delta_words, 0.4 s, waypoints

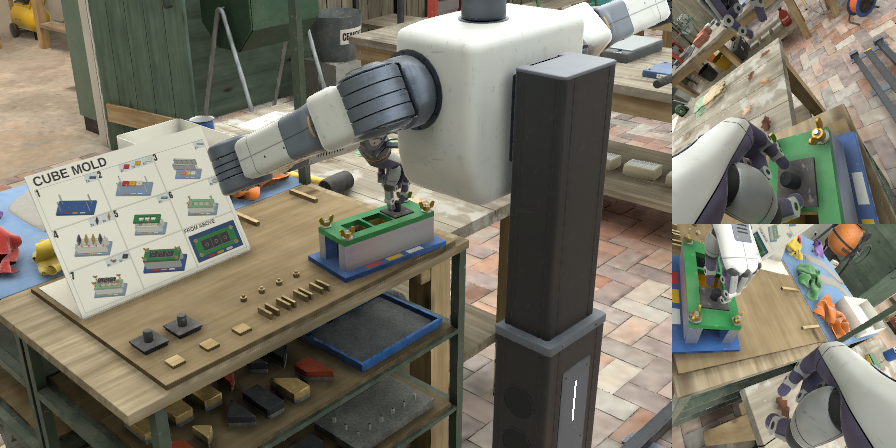R 285 659 1898, 0 100 0, -99 0 11, 11, tips 15 29 125, 15 66 126, 7 44 74, -10 40 66, -21 39 60. L 104 738 1745, -1 100 0, -53 -1 -85, 17, tips 15 -25 124, 15 -70 125, 6 -44 73, -10 -40 64, -21 -39 59. Base. Camera 861, -2 41 91, 100 4 0

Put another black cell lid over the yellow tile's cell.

R right 0t500499500i500500500m500500499r500500500l500500500 L left 56 up 29 near 42 ccw 4 close 1t500500500i500501500m500500501r500500503l500500500 B500500500
